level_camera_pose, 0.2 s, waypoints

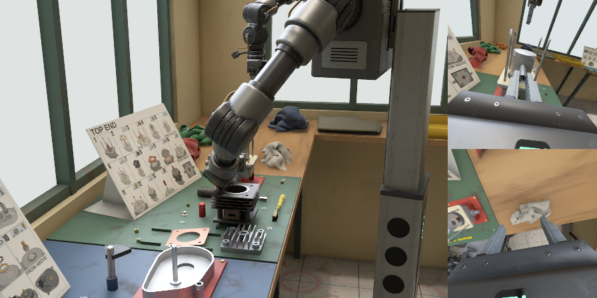R 117 346 1998, 0 100 0, 23 0 97, 72. L 26 486 1615, 23 2 97, 97 0 -23, 14. Base. Camera 1435, 0 28 96, 100 1 0
R529587749500600500523500597072 L506621654523502597597500477014 B500500500

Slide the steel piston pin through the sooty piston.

L507621655523501597597500477009
